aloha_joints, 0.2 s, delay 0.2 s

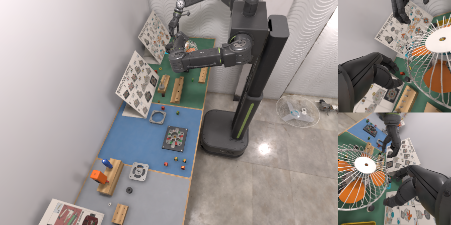R joints 81 67 -93 91 118 -53 -56, 521 -294 267, 1 3 -100, 40 92 3, 58, tips 12 4 105, 20 75 106, 5 75 105, -8 34 55, -18 33 50. L joints 77 9 -98 94 37 -65 71, 511 -111 225, 8 1 -100, -88 46 -7, 22, tips 12 -21 105, 20 -56 106, 6 -56 105, -9 -34 55, -18 -33 50. Torso joints 861. Base. Camera 174 1001 1127, 21 -53 -82, -97 -23 -9
[1.352, 0.154, -1.719, 1.633, 0.641, -1.133, 1.235, 0.28, 0.012, -0.021, 0.105, 0.020, -0.056, 0.106, 0.006, -0.056, 0.105, -0.009, -0.034, 0.055, -0.018, -0.033, 0.050, 1.422, 1.168, -1.620, 1.580, 2.065, -0.928, -0.976, 0.72, 0.012, 0.004, 0.105, 0.020, 0.075, 0.106, 0.005, 0.075, 0.105, -0.008, 0.034, 0.055, -0.018, 0.033, 0.050, 0.861, 0.000, 0.000, 0.000]

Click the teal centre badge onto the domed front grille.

[1.361, 0.155, -1.716, 1.637, 0.654, -1.136, 1.232, 0.28, 0.012, -0.021, 0.105, 0.020, -0.056, 0.106, 0.006, -0.056, 0.105, -0.009, -0.034, 0.055, -0.018, -0.033, 0.050, 1.348, 1.494, -1.618, 1.795, 2.098, -0.914, -1.092, 0.72, 0.012, 0.004, 0.105, 0.020, 0.075, 0.106, 0.005, 0.075, 0.105, -0.009, 0.034, 0.054, -0.018, 0.033, 0.050, 0.862, 0.000, 0.000, 0.000]
